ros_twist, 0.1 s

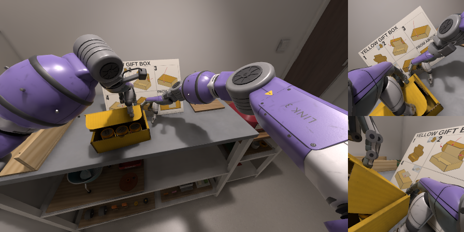R 678 -23 903, -15 50 -85, 82 55 18, 80, tips 15 -1 125, 24 94 125, 6 94 125, -10 40 66. L 582 25 1021, 0 -1 -100, -100 8 0, 52, tips 16 -14 124, 24 -80 126, 7 -81 125, -10 -40 66. Base. Head -17 38. Camera 184 -24 1273, 76 -22 -62, -28 -96 0

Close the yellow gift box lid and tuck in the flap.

right_twist: {linear: {x: -0.004, y: 0.012, z: -0.001}, angular: {x: 0.00, y: 0.00, z: 0.05}}
right_gripper: {position: 0.080}
right_thumb: {thumb_x: 0.000, thumb_y: 0.000, thumb_z: 0.000}
right_index: {index_x: 0.000, index_y: 0.000, index_z: 0.000}
right_middle: {middle_x: 0.000, middle_y: 0.000, middle_z: 0.000}
right_ring: {ring_x: 0.000, ring_y: 0.000, ring_z: 0.000}
left_twist: {linear: {x: -0.004, y: 0.007, z: -0.011}, angular: {x: 0.00, y: 0.00, z: 0.09}}
left_gripper: {position: 0.049}
left_thumb: {thumb_x: 0.000, thumb_y: 0.000, thumb_z: 0.000}
left_index: {index_x: 0.000, index_y: 0.000, index_z: 0.000}
left_middle: {middle_x: 0.000, middle_y: 0.000, middle_z: 0.000}
left_ring: {ring_x: 0.000, ring_y: 0.000, ring_z: 0.000}
cmd_vel: {linear: {x: 0.000, y: 0.000}, angular: {z: 0.00}}
head: {pan: 0.00, tilt: 0.00}
